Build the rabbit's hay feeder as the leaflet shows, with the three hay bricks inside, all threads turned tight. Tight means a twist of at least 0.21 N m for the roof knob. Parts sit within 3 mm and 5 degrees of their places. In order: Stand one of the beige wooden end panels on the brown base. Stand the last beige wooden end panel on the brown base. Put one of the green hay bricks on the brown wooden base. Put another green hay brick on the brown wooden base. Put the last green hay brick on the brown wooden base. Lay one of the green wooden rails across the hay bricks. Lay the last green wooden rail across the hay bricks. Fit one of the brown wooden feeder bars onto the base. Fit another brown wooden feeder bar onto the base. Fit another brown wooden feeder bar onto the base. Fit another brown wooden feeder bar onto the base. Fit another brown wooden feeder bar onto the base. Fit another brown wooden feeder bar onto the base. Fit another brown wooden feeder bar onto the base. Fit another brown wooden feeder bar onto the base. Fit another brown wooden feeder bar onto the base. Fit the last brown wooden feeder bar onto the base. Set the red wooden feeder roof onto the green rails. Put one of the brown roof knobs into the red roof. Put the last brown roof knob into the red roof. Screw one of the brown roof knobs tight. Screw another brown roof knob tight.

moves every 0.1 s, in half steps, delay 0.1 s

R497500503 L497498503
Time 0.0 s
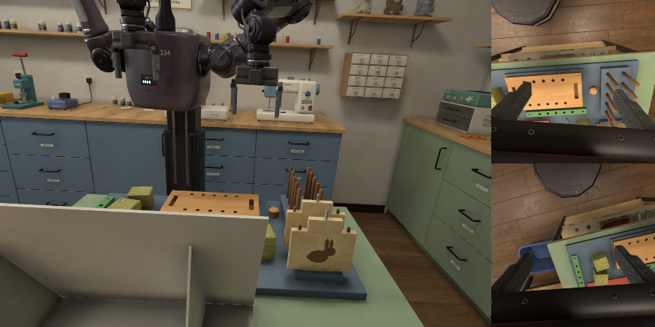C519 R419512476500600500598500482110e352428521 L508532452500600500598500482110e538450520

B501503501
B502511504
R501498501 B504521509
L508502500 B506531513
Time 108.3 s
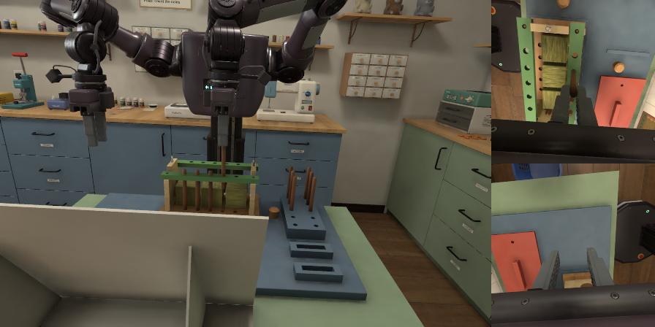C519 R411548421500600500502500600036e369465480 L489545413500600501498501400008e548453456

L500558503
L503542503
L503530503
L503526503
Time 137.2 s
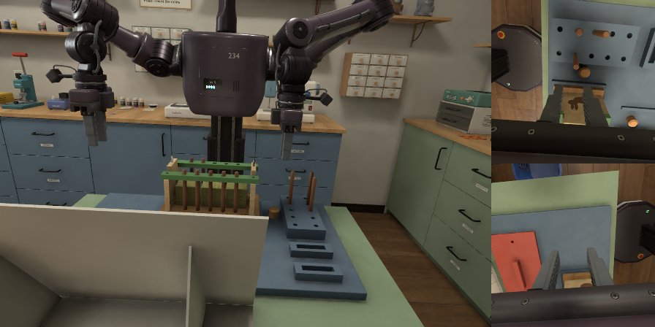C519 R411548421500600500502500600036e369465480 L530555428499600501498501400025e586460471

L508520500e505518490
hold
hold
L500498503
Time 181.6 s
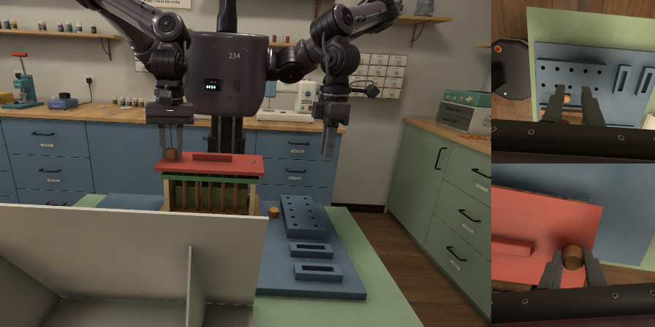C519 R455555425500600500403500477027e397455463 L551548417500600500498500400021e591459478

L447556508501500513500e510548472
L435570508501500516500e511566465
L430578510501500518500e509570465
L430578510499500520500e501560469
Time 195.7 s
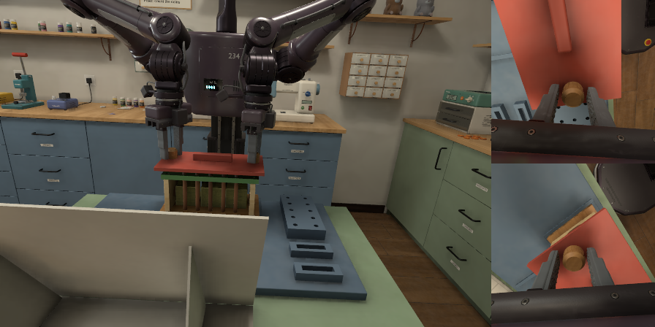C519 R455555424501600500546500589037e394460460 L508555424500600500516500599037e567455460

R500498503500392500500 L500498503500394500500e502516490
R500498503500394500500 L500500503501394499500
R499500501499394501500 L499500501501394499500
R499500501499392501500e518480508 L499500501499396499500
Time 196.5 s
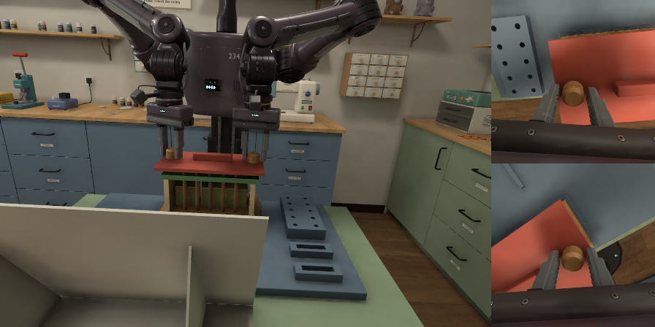C519 R455555425501600500408500539037e398453464 L508555424500600501400500509037e570464457

R499498501499394501500 L499498501500396500500
R500498503499394501500e500508494 L500500503500394500500e496502498
R501498501500392500500 L501500501500394500500
R500500503500394500500e503502497 L500498503501396499500e496504496
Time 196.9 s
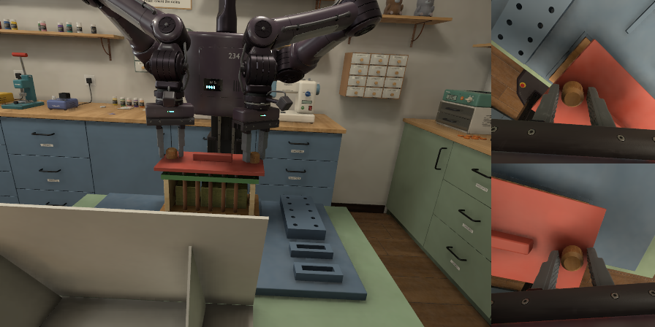C519 R455555425500600500409500459037e399452464 L508555423500600500425500434037e570463457

R500500503500394500500 L500498503501394499500e492492500
R500500503500394500500e500504494 L499498501499394499500
R499498501500394500500e497508494 L500498503499396499500e499508496
R499498501500394500500 L500500503500394500500e496500498
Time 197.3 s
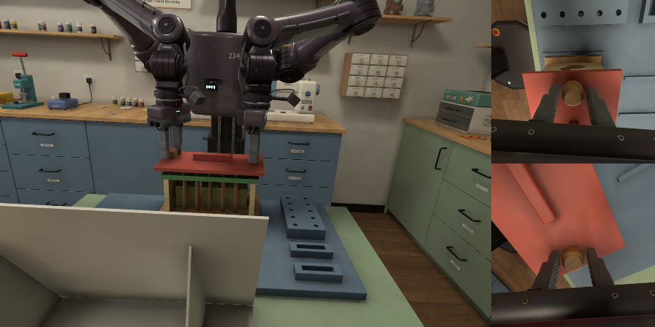C519 R455555425500600500468500405037e399452464 L508555424500600500496500400037e570463457

R500498503500392500500e503502497 L500500503500394500500
R501498504500392500500 L500498503500394500500e496500498
R500500503500402500500e499508493 L500498503500402500500e494496500
R499498501499440501500 L500498503500440500500
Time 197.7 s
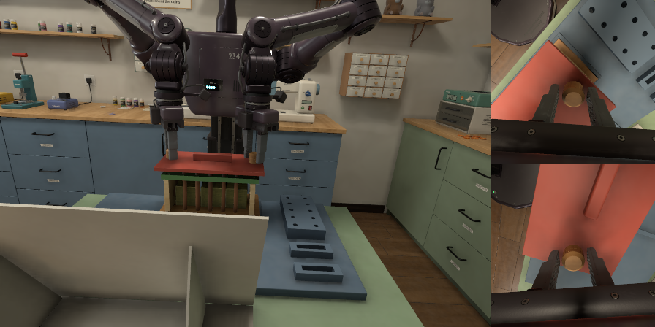C519 R455555425500600500548500412037e399452464 L508555423500600500570500429037e570463457

R499500501500480500500
hold
R501498501500500500463 L500498500500500500463
hold
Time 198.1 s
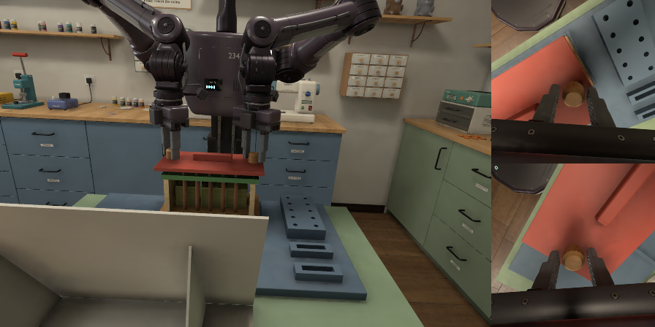C519 R455555425500600500562500422037e398452464 L508555424500600500581500442037e570463457

R500498503
hold
hold
hold
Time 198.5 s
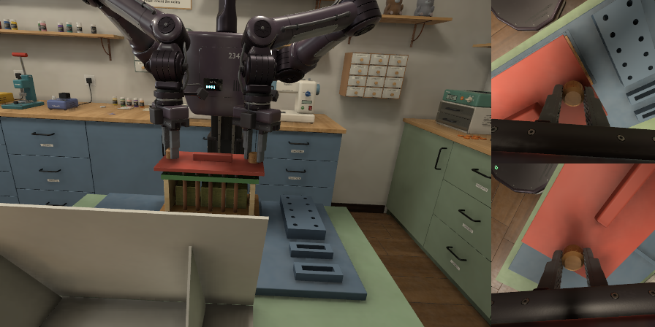C519 R455555425500600500563500422027e399452464 L508555423500600500581500442027e570463457

R500500503500508500500 L500498503500508500500
R500500503500546500500 L500500503500546500500e494490503
R500500503500588500500 L500500503500586500500
R500500503499604499500 L500500503500604500500
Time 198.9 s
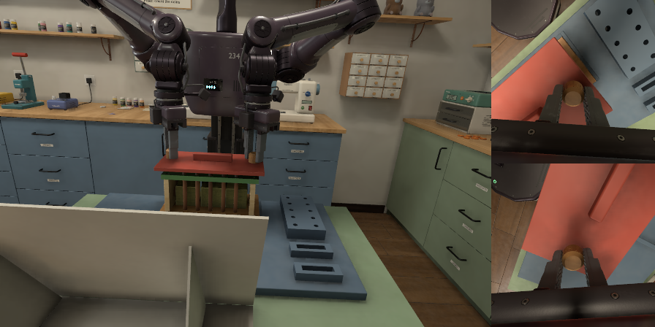C519 R455555425500600500541500409026e398453463 L508555423500600500564500423027e570462457

R499500501499608499500 L500500503500608500500e487480507
R499500501500608500500 L500500503499608501500
R501500501500608500500 L500500503499608501500e487480507
R501500501500608500500 L500500503500608500500
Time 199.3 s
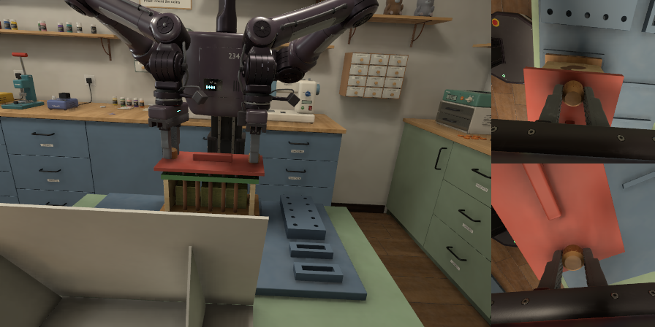C519 R455555425500600500460500408026e395459461 L508555424500600500487500401027e568458459

R500500500500608500500 L500500503500608500500
R500500500499608499500e495518494 L499500501500608500500e484480509
R499500501499608499500 L499500501500608500500e491492502
R499500501500608500500e503500497 L500500500499608501500
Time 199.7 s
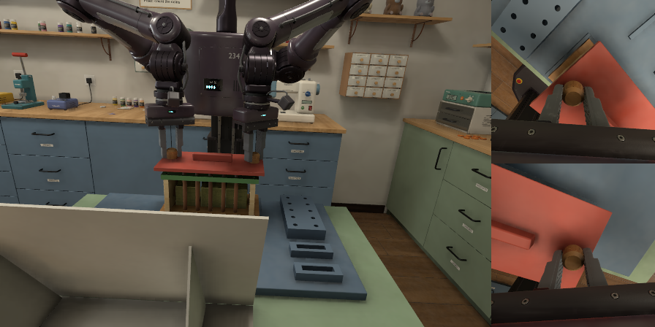C519 R455555425500600500405500468026e393463459 L508555424501600500418501443027e565453461

R500500500500608500500 L500500500500608503500e503506497
R501500501500608500500e503504497 L500500500500608503500
R500500500500608500500e506494500 L499500501499608501500e500504497
R499500501500608500500 L499500501499608501500
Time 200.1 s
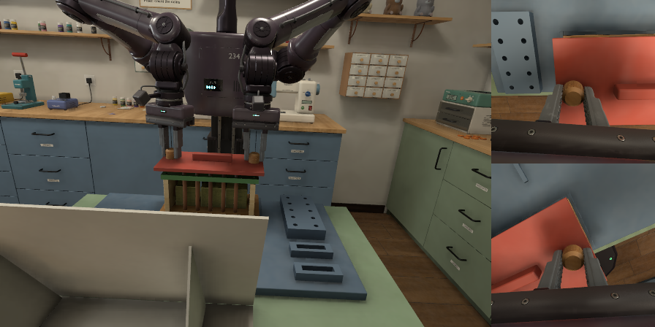C519 R455555425501600500413500548026e392464459 L508555424500600500403500523027e564453461

R499500501500608500500e501502499 L499500501501608501500e502506496
R499500501500608500500e506494500 L499500501501608501500e503508494
R500500503500608500500 L499500501501608501500
R500500503500608500500e504500499 L499500501500608503500e500504497
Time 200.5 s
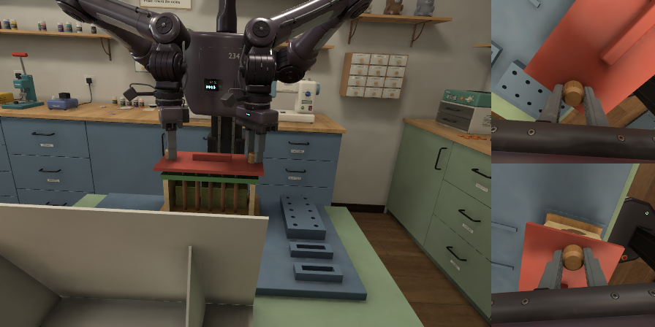C519 R455555425501600500477500597026e393463459 L508555423501600500451500587027e565453461

R499500501500608500500e506496500 L497500503500608503500
R500500503500608500500 L500500503500608500500e499504496
R500500503500608500500e503502497 L500500503500608500500
R500500503500608500500e504498499 L500500503500608500500
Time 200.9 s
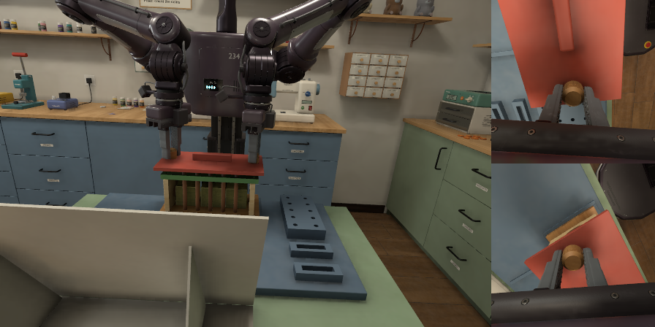C519 R455555424501600500557499582026e392464459 L508555423500600500532500595027e565453461

R500500503499608501500 L500500503499608501500
R500500503500606500500 L500500503499608501500
R500500503500600500500e496516493 L497500503500600500500
R498500504500562500500 L497500503500562500500
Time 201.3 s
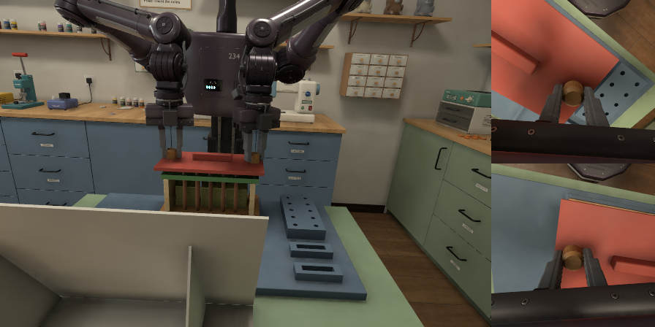C519 R455556424500600500599500514026e392466458 L508555423500600501591500541027e562449464

R498500504499520499500
hold
R500500503500500500500 L500500503499500501500
hold
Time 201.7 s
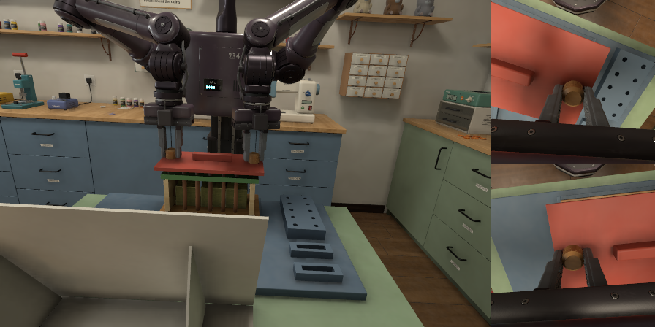C519 R455555425501600500600499496026e391467458 L508555423501600501597499524027e560447464

R500500503500500500511 L500500503499500501510
hold
hold
hold
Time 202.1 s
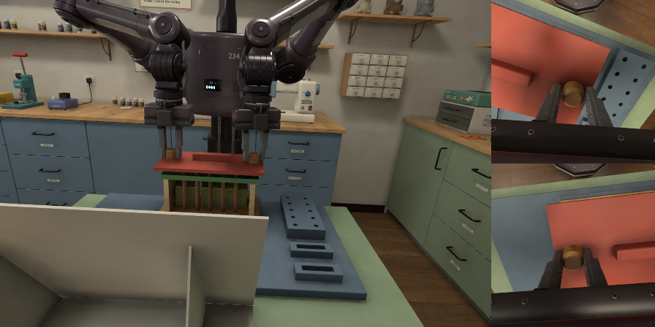C519 R455556424501600500600499496026e391467458 L508555423500600500597499524037e560447464

hold
hold
R501498501500492500500 L500498503500492500500
R501498501499454501500 L500498503500454500500
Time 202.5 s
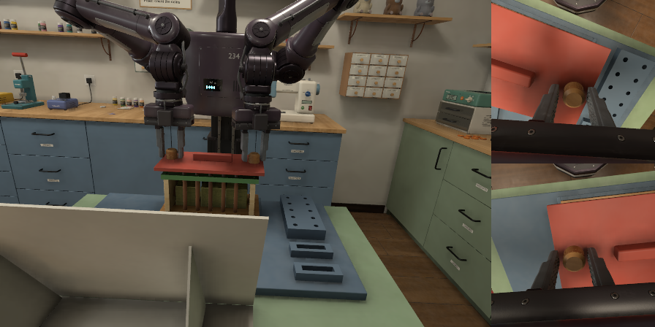C519 R455556425501600500600499497037e391467458 L508555424500600500597500525037e561447464

R500498503499414501500e508484503 L501498501500414500500
R500498503500396500500 L501498501500396500500
R501498501500392500500 L501500501500392500500
R501500501500392500500e513480505 L499500501500392500500
